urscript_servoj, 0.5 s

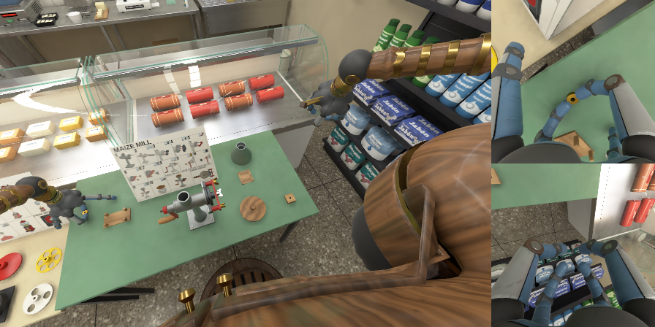R joints 89 110 -102 131 72 -61 99, 565 -518 383, 36 -21 -91, 58 -72 39, 40, tips 0 -30 179, 30 0 179, 0 29 179, -29 0 178. L joints 59 78 -126 62 -83 52 18, 669 608 -1, 1 -1 -100, 97 24 0, 18, tips 0 19 162, 121 0 175, 1 -19 162, -136 0 165. Torso joints 467. Base. Camera 103 -25 900, 53 -19 -82, -34 -94 0
servoj([1.5499, 1.9253, -1.7857, 2.2795, 1.2514, -1.0582, 1.7303]) # right
rq_move(203) # right
set_thumb([0.000, -0.030, 0.179]) # right
set_index([0.030, 0.000, 0.179]) # right
set_middle([0.000, 0.029, 0.179]) # right
set_ring([-0.029, 0.000, 0.178]) # right
servoj([1.0365, 1.3637, -2.1968, 1.0829, -1.4461, 0.9139, 0.3151]) # left
rq_move(231) # left
set_thumb([0.000, 0.019, 0.162]) # left
set_index([0.121, 0.000, 0.175]) # left
set_middle([0.001, -0.019, 0.162]) # left
set_ring([-0.136, 0.000, 0.165]) # left
set_torso([0.467])
set_base([0.000, 0.000, 0.0000])

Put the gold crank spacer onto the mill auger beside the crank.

set_index([0.029, 0.000, 0.179]) # right
set_middle([0.000, 0.030, 0.179]) # right
set_ring([-0.029, 0.001, 0.178]) # right
servoj([1.0401, 1.3863, -2.2032, 1.1114, -1.4542, 0.9203, 0.3409]) # left
rq_move(251) # left
set_thumb([0.000, 0.016, 0.160]) # left
set_middle([0.000, -0.014, 0.159]) # left
set_ring([-0.125, 0.000, 0.172]) # left
set_base([0.000, 0.000, -0.0001])
